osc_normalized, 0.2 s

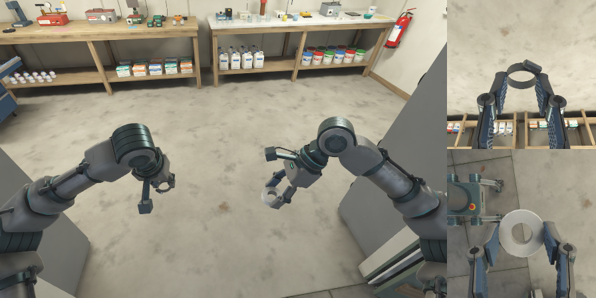R 467 -134 1122, -1 44 -90, 100 3 0, 51. L 504 167 1124, 34 1 -94, -1 100 0, 34. Base. Head 0 42. Camera 134 -1 1594, 73 0 -68, 0 -100 0

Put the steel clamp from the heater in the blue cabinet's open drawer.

[-0.007, 0.002, 0.003, 0.000, 0.000, 0.000, 0.14, -0.007, 0.002, 0.003, 0.000, 0.000, 0.000, 0.46, 0.038, 0.001, 0.000, 0.000, 0.000]
